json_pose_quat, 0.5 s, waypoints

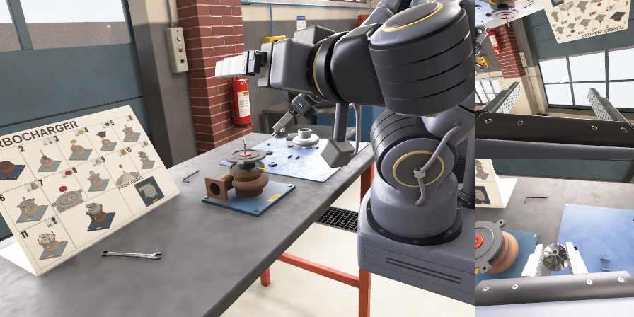R 478 -78 154, 72 18 -67, 25 -97 0, 35. L 212 386 351, 94 -34 -7, 35 90 27, 110. Base. Camera -55 775 394, 61 -73 -32, -78 -61 -10
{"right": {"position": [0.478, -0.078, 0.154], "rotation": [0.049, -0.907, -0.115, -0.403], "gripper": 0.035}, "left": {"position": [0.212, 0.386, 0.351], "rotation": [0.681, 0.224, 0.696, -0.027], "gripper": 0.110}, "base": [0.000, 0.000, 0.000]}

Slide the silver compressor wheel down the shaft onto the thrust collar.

{"right": {"position": [0.479, 0.092, 0.220], "rotation": [0.103, -0.883, -0.234, -0.393], "gripper": 0.028}, "left": {"position": [0.213, 0.386, 0.351], "rotation": [0.681, 0.225, 0.696, -0.027]}}
